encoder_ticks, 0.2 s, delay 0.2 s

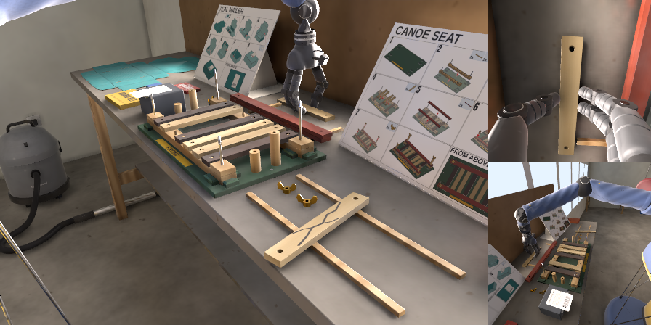R joints 104 2 -127 56 -67 32 -34, 987 4 842, 0 0 -100, -100 0 0, 31, tips 0 -28 177, 15 25 178, -15 26 178. Torso joints 592. Base. Camera 256 -957 1244, 42 80 -43, 86 -50 -8
3235,2067,603,2681,1290,2407,1662,31,0,-28,177,15,25,178,-15,26,178,592,0,0,2048

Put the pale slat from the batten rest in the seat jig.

3243,2066,603,2679,1282,2416,1657,14,0,-11,171,15,13,174,-15,12,174,592,0,0,2048
